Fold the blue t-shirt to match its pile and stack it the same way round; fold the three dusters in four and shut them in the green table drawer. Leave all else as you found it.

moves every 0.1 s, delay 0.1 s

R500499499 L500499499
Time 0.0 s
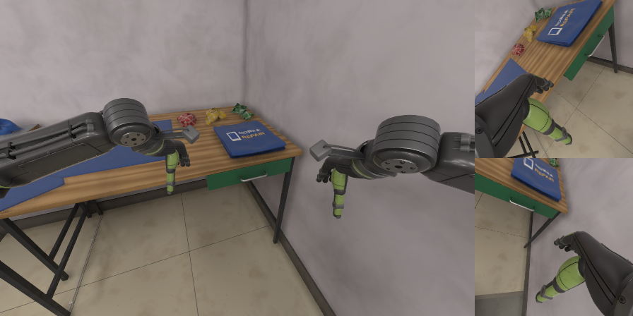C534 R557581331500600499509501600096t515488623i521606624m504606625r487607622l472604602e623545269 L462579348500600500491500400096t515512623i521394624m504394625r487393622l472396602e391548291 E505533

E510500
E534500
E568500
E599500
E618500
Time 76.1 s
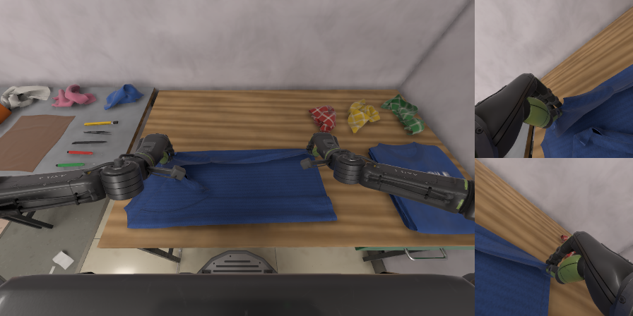C555 R570638354500592539500461592000t515538624i521550626m508550625r487547621l472549609e626572267 L449617335500593537500537407000t516465624i521452625m504455624r487453622l472451609e377567269 E500555

R501502494504500500500 L500509485497499500500
R501503494505500500500 L500512482497499500500
R500503494505500500500 L500514481497500500500
R499503495504500500500 L500515482498500500500
R500502496503500500500 L500516482
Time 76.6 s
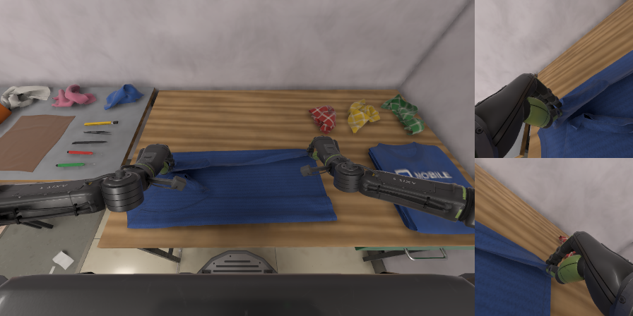C555 R571640352500589545499455589000t515538624i521550625m508550625r487547621l472549609e626574265 L449623327500595532501532405000t516465624i521452625m504455624r487453622l472451609e376568267 E500555

R500503496503500500500 L500517482
R500503496 L500517483
R500503495502500500500 L500518484
R500503496 L500518485e501506498
R500503497501500500500 L500518485
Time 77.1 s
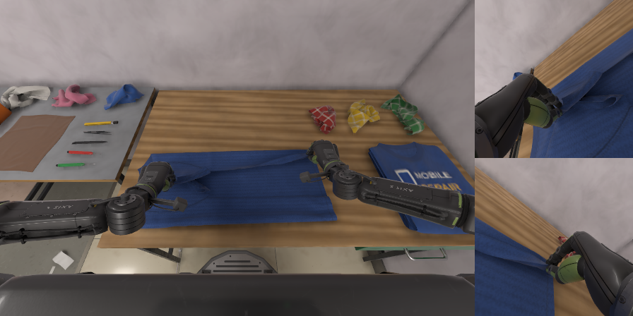C555 R571641351500587549499451587000t515538624i521550625m508550625r487547621l472549609e626576264 L449633319500595531501531405000t516465624i521452625m504455624r487453622l472451609e376573264 E500555

R500503497 L500515489
R500502498 L500512492
L500505495
hold
hold
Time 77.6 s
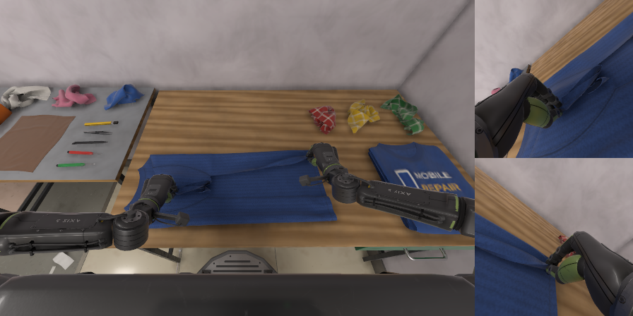C555 R571643350500587550500450587000t515538624i521550625m508550625r487547621l472549609e626577263 L449640314500595531501531405000t516465624i521452625m504455624r487453622l472451609e377576263 E500555

hold
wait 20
R499499498499500500500 L500500499499500500500
R499498497496500500500t504533483i498482491m497492495r500504501l499504501 L500500499498500500500t504467484i498517491m501504497r500496500l499496501
R500498497494500500500t501510495i499503500m497506499r500512501l498514502 L500499499497500500500t501488495i499498499m500489501r499486501l498486502
R500499497494500500500t500487500i500518501m498522501r500520501l499521501 L500498498496500500500t500510500i500479501m500477502r500477500l499478501
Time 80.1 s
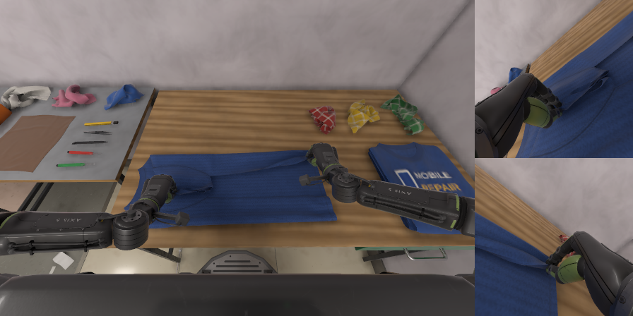C555 R571643349500588548500452588000t515538624i521550626m507550625r487548621l472550609e626577264 L449640314500595530501530405000t516465624i521451625m504454624r487452622l472451609e377576263 E500555

R500499496493500500500t500480500i500521500m499519500r500520500l501520500 L500499496496500500500t500517501i500476500m500473502r500477501l501479499
R500499496493500500500t500477501i500520499m499517500r501513499 L500499496496500500500t499522502i500478499m500481500r501487499
R500500495493500500500t500489501i500510499r500509499l501508499 L499499496496500500500t499511501i500490499m500492499r501493499l502492499
R500500495493500500500r500505500l501504499 L500499496496500500500t500503500i500498500
R500499494493500500500 L500499495496500500500
